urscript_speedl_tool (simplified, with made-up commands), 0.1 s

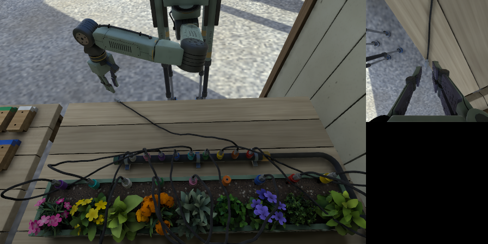R -328 594 597, 1 100 -1, -53 0 -85, 24. Base. Camera 716, -2 83 55, 100 2 0

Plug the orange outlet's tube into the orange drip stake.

speedl(in_tool([-0.016, -0.003, 0.007, 0.00, 0.00, 0.00]), a=5)
rq_move(204)
set_base([0.000, 0.000, 0.00])
